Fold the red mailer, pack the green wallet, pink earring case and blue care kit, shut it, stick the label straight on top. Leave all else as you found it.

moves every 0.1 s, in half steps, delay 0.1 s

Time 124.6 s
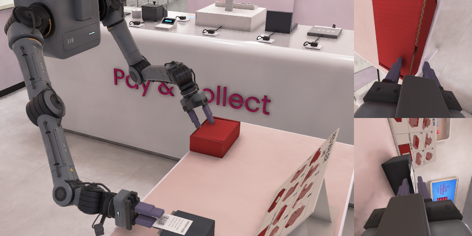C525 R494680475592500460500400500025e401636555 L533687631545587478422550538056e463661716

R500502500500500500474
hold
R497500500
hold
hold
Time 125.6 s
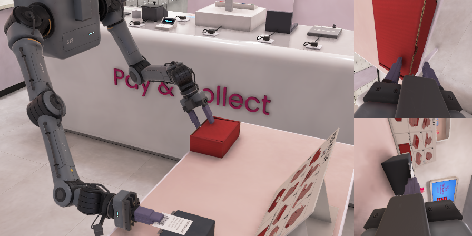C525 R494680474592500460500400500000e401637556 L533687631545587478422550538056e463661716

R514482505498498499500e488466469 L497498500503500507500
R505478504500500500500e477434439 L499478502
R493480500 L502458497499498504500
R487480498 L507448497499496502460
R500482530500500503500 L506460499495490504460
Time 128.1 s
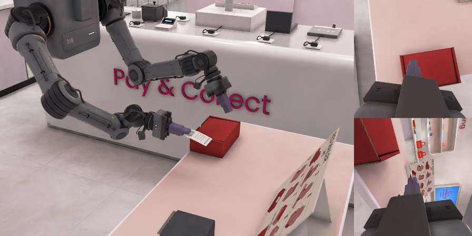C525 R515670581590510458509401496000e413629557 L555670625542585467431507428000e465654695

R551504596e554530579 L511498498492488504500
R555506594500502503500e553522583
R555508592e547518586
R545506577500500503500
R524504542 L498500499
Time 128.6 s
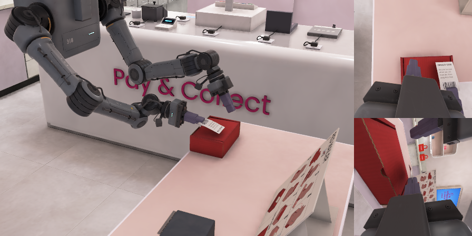C525 R530672610589513457512401494000e427638579 L558669624543584466439500421000e465653694

R506502512
hold
hold
hold
hold
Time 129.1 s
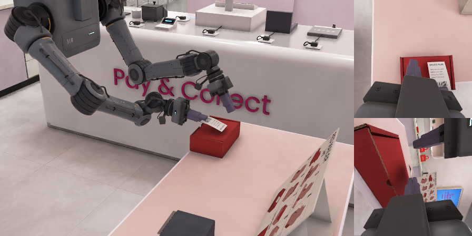C525 R532672613589514457513401494000e429639585 L558669624543584466439500421000e465653694

hold
hold
R503500500
hold
R501498498
hold
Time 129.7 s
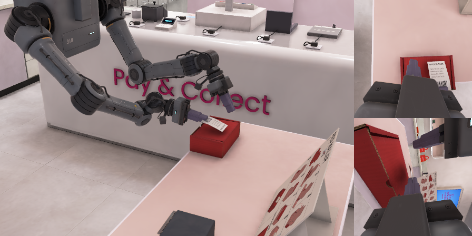C525 R533672613589514457512401494000e429639585 L558669624543584466439500421000e465653694

hold
R499510502 L492506480502504501500
R499518502 L483512458503506502500
R497522500 L478516449502508504500
R499520502 L478516449502508504500
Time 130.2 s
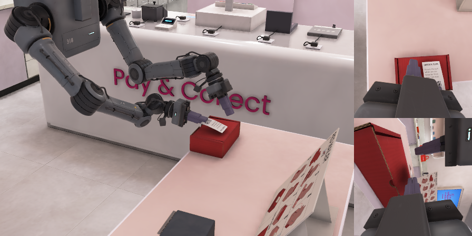C525 R532675613589514457513401494000e428639585 L555671618541585466436500423000e466652692

R499520504 L479516450503508502500
R499518504 L481518451505508504500
R499512502 L483532458505508506500
L489544467506506509500
L494540481505504506500
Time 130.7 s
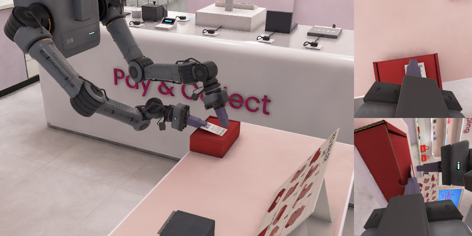C525 R532679614589514457512401494000e427642588 L550678606535588467431500428000e467648686

L499522494
L499512502
L498512503
hold
hold
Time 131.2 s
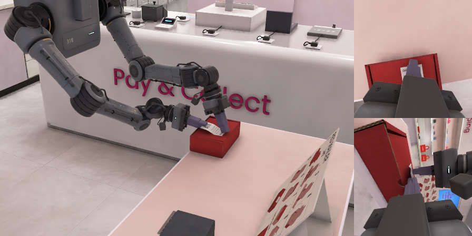C525 R532679614589514457512401494000e427642588 L550681604533589468430500429000e467646684

hold
hold
R498500503
hold
hold
R496498502500500500510
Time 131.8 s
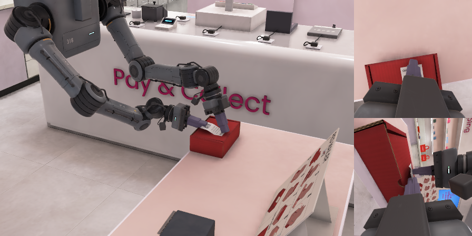C525 R532679614589514457512401494000e427642588 L550681604533589468430500429000e467646684

R496496502500500500509
R496496502
R490496507
R456494523
R431500534
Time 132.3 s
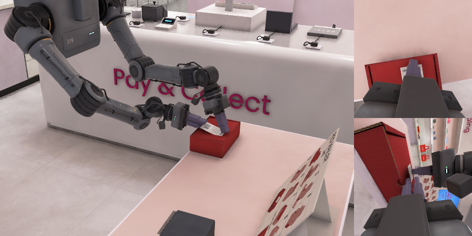C525 R531678615589514457512401494008e428641587 L550681604533589468430500429000e467646684

R452532522500502500500e479530522
R486560505 L495512504
R500548497 L479512512
L463514520500502503500
L455514524
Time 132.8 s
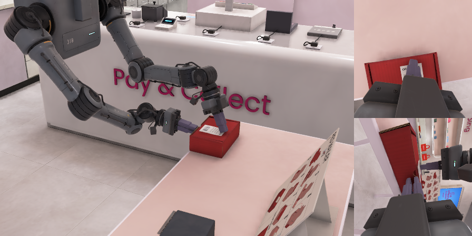C525 R523686618589514456512401494008e423647592 L549681604533589467430500429000e466648685

L452514525503502502500
L451514526503502502500
L450514525502504504500
L450514525
L454514523502502504500
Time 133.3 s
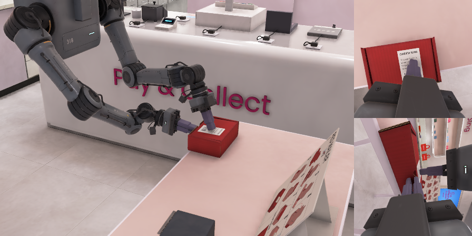C525 R523686618589514456512401494008e423648592 L537681610533588466428500431000e458655691

L467512518502502504500
L480512510
hold
hold
hold
L498490503
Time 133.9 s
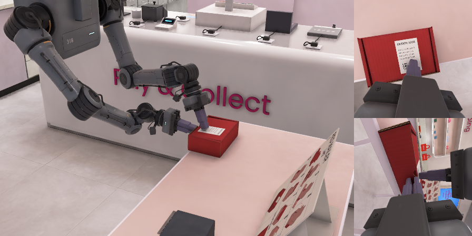C525 R523686618589514456512401494008e423648592 L532681613532588466427500432000e454659695

R493496503500500500540 L503470507502500501540
R468484504502500501540e481510489 L515458533498494496540
R443474500502498501540e441536482 L522462568495486494540
R432468481500500500540e416544469 L521470587493484493540
R433462456498502499540e415534458 L518470587493484493540
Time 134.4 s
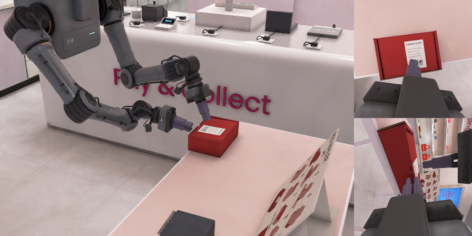C525 R517683619589515457513401493015e418651590 L534674620535587466431501428003e455660698

R441458442498500499530e416522452 L524468582493484493540
R444458442498500499500e412518454 L527466582491484491528
R440458447e408516463 L525468585494484491500
R442462453e411512473 L522472582496486492500
R465476470e443506486 L514482549496490495500
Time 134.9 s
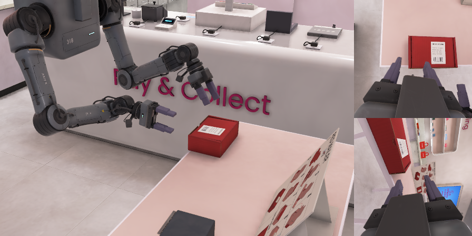C525 R501673606589514457513401494060e394657578 L540666641546582466441500419060e451664709

R489492487e481502496 L505496514
hold
L503500500
hold
hold
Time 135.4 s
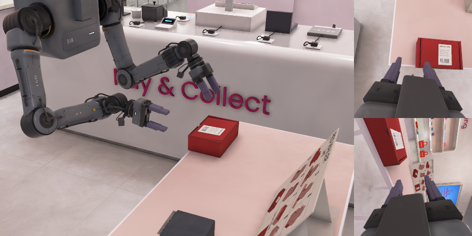C525 R495669601589514457513401494060e387658576 L542663650550580468446500416060e450665711

hold
R501500498
hold
hold
hold
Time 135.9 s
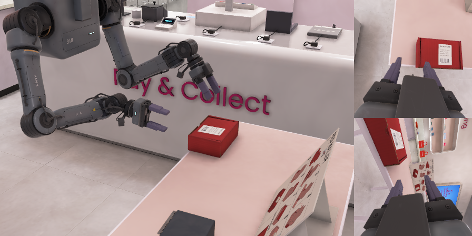C525 R495669601589514457513401494060e387658576 L542663650550580468446500416060e450665712

hold
hold
hold
hold
hold
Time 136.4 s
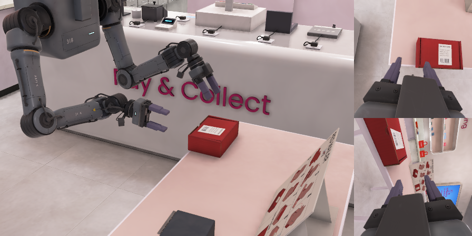C525 R495669601589514457513401494060e387658576 L542663650550580468446500416060e450665712

done
